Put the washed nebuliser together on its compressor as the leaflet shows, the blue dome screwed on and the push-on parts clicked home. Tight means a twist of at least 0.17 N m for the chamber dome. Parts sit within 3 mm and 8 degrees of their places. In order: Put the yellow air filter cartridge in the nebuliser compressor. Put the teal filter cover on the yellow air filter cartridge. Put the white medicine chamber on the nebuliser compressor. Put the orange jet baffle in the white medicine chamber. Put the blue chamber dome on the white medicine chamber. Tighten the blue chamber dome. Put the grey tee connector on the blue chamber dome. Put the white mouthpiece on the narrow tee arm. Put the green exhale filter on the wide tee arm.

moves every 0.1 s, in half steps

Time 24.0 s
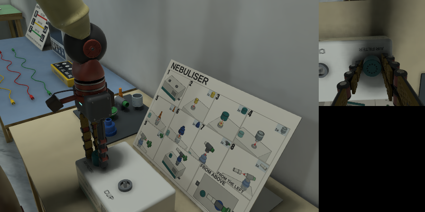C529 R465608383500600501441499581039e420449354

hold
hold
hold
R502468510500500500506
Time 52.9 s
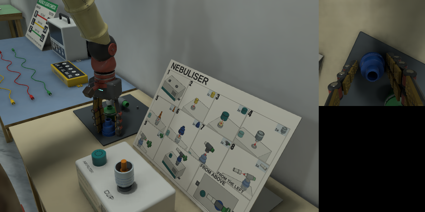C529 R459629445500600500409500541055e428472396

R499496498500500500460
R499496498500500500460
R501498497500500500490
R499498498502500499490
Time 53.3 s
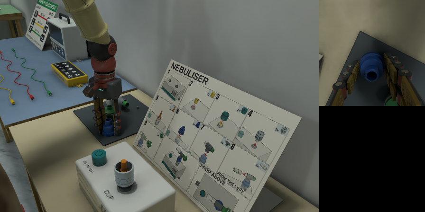C529 R459629445500600500409500541048e428472396

R499496498502500499490
hold
hold
hold
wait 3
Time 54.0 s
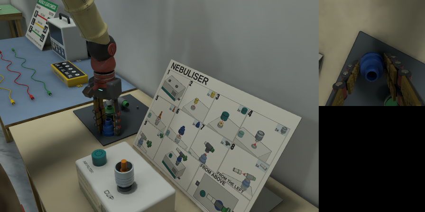C529 R459629446500600500409500541048e428472396

R500496496
hold
hold
hold
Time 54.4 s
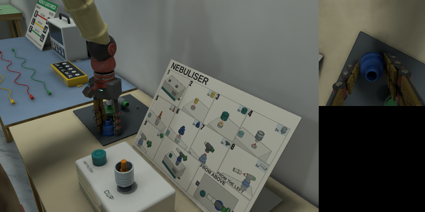C529 R459629445500600500409500541048e428472396

R501468488500494500500
R505442473500484500500
R516424444500460500500
R523426412498440501500
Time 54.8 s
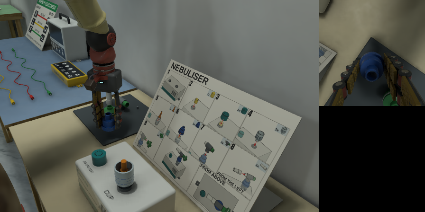C529 R461618438500600501403500523048e426465389

R529430398501430502500
R529434393500428500500
R529438393498426501500
R528440394497426499500
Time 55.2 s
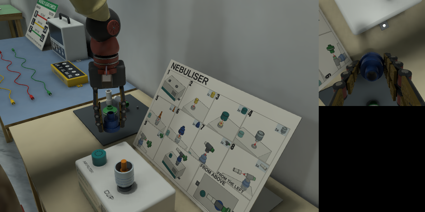C529 R468605417500600501404500472048e424454372

R528442392497426499500
R529442389497426499500
R529442389498426501500
R529444389498428501500
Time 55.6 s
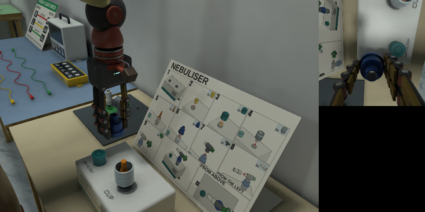C529 R474594395499600501430501428048e419446356

R529446389497428499500
R531448388497426499500
R531452388497428499500
R529458393498432501500
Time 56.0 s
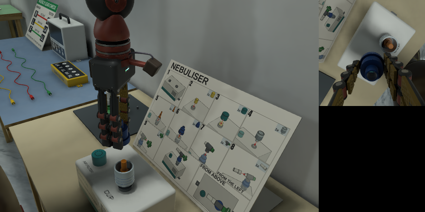C529 R480584372500600501474501403048e413442344

R524472416497448499500
R515488442497466499500
R508498470497484499500
hold
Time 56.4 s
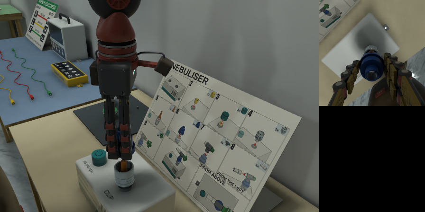C529 R483582362500600500495500400048e411440340

hold
hold
hold
hold
R497518499
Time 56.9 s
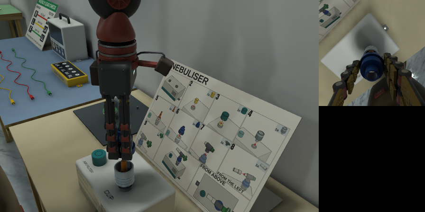C529 R483582362500600500495500400048e412440340

R497540499
R497550499
R500540500
R499524498
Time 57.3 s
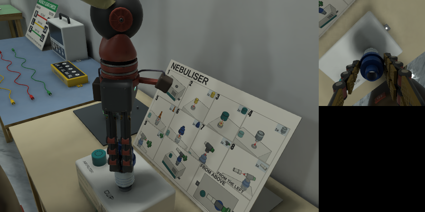C529 R483591362499600500495500400048e418443342

R496512497
R497504499
R497502499
R499504498
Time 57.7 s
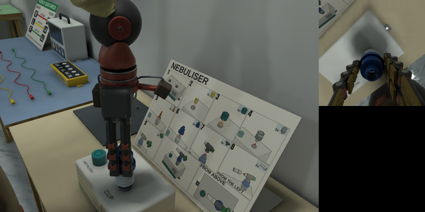C529 R483593362500600500495500400048e419444342

R499508498
hold
hold
R500500500
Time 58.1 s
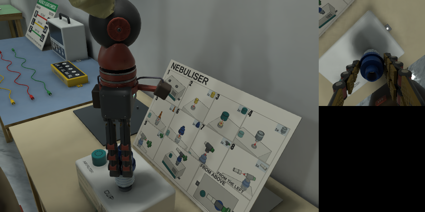C529 R483594362500600501495501400048e420444342

R500494500
hold
hold
hold
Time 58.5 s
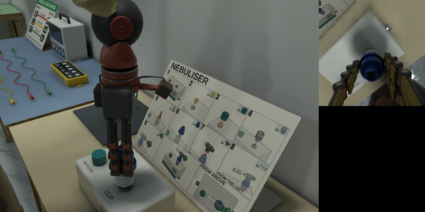C529 R483593362500600500495500400048e419444342

R496498497
R498504496
R499508498
R499508498
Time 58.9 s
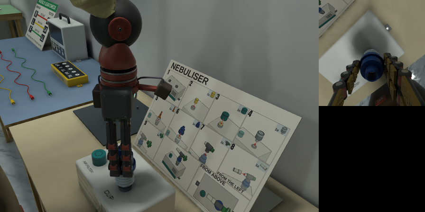C529 R483594362500600501495501400048e420444342

hold
hold
R500500500497500499500
R500494500
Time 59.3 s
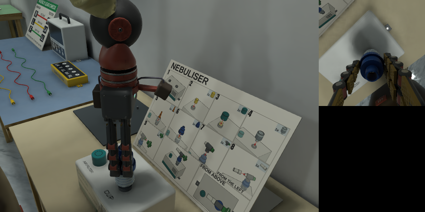C529 R483594362500600500495500400048e420444343

hold
hold
hold
R496498497
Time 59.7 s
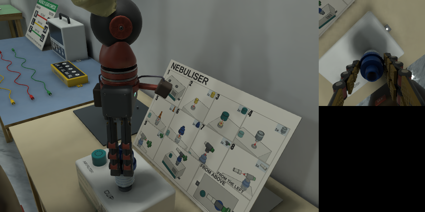C529 R483593362500600500495500400048e419444343

R497504499
R497508499
R499508498
hold
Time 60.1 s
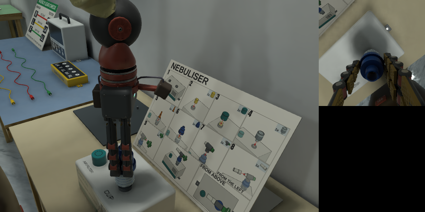C529 R483594362500600500495500400048e420444343

hold
R497500499
R496494500
R497492499
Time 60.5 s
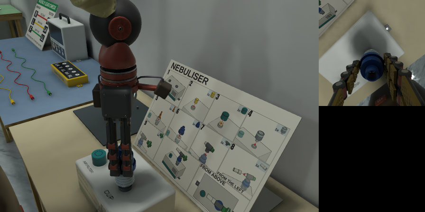C529 R483593363500600500495500400048e419444343

hold
R498498496
R497502499
R497506499
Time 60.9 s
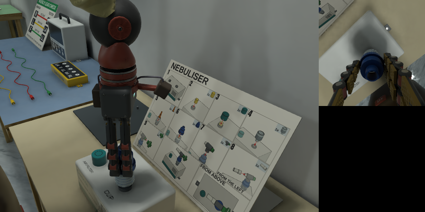C529 R483593362500600500495500400048e419444343

R499506498
R499506498
hold
hold
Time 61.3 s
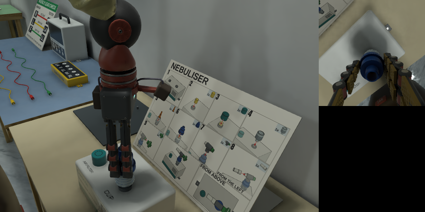C529 R483594363500600500495500400048e420444343

R498500496500526500500
R499500498500554500500
R499500498500582500500
R498500496498600501500
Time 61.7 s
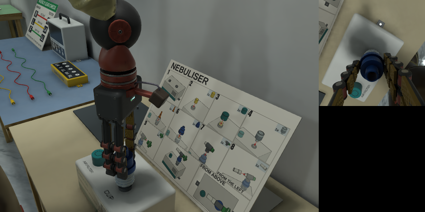C529 R483595363500600500455500411048e420445343

R498500496498610501500
R498500496498610501500
R498500496498610501500
R499500498498612501500
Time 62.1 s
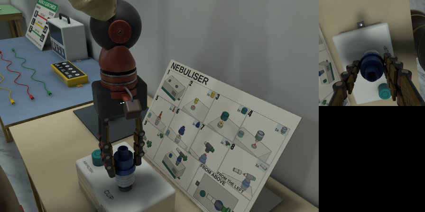C529 R483595363500600500405500468048e420445343

R497500499498612501500
R497500499498610501500
R499500498498610501500
R499500498498610501500
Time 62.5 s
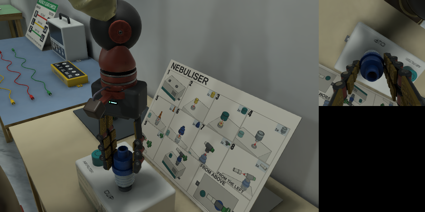C529 R483595363500600500410500543048e420445343

R499500498500612500500
R499500498500612500500
R499500498500610500500
R499500498498610501500
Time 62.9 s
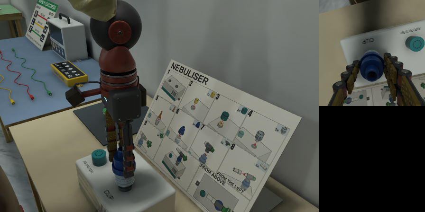C529 R483595363500600500466499594048e420445343

R499500498500610500500
R499500498500612500500
R499500498498612501500
R499500498498610501500
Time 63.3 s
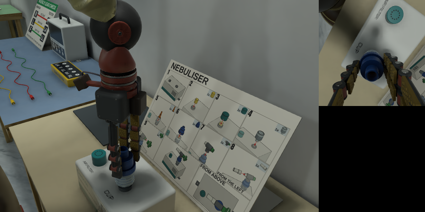C529 R483595363500600501542499591048e420445343

R499500498498610501500
R499500498498610501500
R499500498498612501500
R499500498498612501500
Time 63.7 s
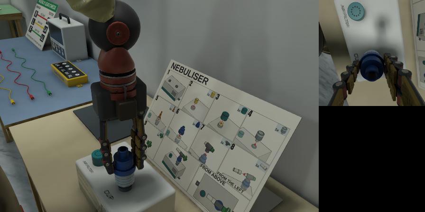C529 R483595363501600501594499535048e420444343

R499500498498610501500
R499500498498610501500
R499500498498610501500
R499500498499610503500
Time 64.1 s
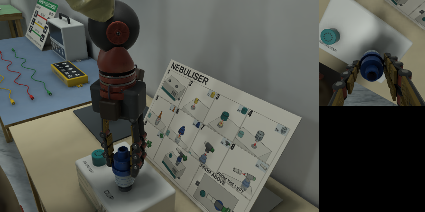C529 R483595363501600500592499460048e420444343

R499500498499610503500
R499500498498604501500
R499500498500568500500
R499500498500528500500
